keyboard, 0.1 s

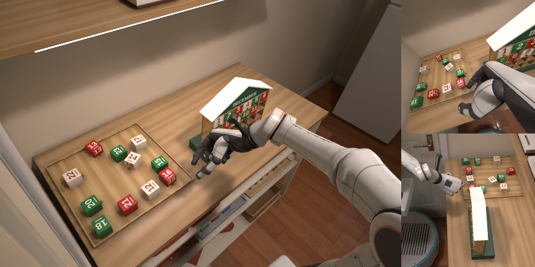R 31 689 540, -59 71 -39, -22 32 92, 31, tips 21 30 177, 22 103 178, 9 62 106, -14 57 94, -30 56 85. Base. Camera 852, 4 71 71, 100 -6 0

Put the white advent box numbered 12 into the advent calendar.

> a26 f12 i4 q6
